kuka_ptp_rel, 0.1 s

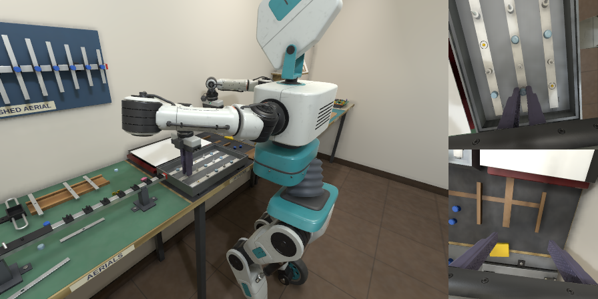R joints 92 20 -90 61 -93 96 -49, 586 -176 888, 0 -11 -99, 100 -1 0, 110. L joints 109 62 -116 127 -89 77 -28, 356 254 843, 0 0 -100, -100 1 0, 14. Torso joints 300. Base. Camera -232 754 1306, 56 -71 -42, -78 -63 3

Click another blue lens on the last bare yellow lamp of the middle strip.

L: PTP_REL {A1 -0.54, A2 -0.08, A3 -0.20, A4 -0.06, A5 -0.59, A6 -0.42, A7 0.13}
L: GRIP(0.2)
